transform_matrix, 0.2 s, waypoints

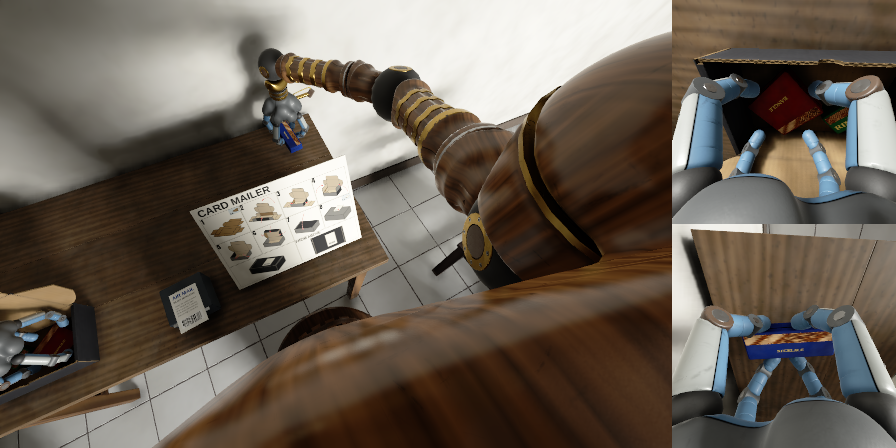R 838 -224 854, 0 -1 -100, -69 72 -1, 54, tips 0 -39 176, 35 -8 174, -9 35 175, -34 13 174. L 471 643 858, 7 -10 -99, -67 73 -12, 97, tips 0 59 179, 58 0 178, 0 -58 178, -58 0 179. Base. Camera 91 -25 1682, 37 -20 -91, -47 -88 0
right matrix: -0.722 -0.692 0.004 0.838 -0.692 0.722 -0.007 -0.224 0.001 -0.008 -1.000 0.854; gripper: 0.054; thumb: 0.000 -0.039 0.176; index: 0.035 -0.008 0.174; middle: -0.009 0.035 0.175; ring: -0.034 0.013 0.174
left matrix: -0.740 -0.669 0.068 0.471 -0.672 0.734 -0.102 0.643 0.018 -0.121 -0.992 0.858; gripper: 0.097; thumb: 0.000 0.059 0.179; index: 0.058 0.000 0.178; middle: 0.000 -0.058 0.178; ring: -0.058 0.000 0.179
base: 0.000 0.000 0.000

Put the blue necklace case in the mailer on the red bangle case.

right matrix: -0.716 -0.698 0.001 0.838 -0.698 0.716 -0.003 -0.224 0.002 -0.003 -1.000 0.894; gripper: 0.039; thumb: -0.001 -0.022 0.168; index: 0.015 0.018 0.163; middle: 0.013 0.017 0.165; ring: -0.015 -0.017 0.164
left matrix: -0.742 -0.667 0.066 0.471 -0.670 0.735 -0.104 0.643 0.021 -0.122 -0.992 0.888; thumb: 0.000 0.058 0.179; index: 0.059 0.000 0.178; middle: 0.000 -0.059 0.178; ring: -0.058 0.000 0.178
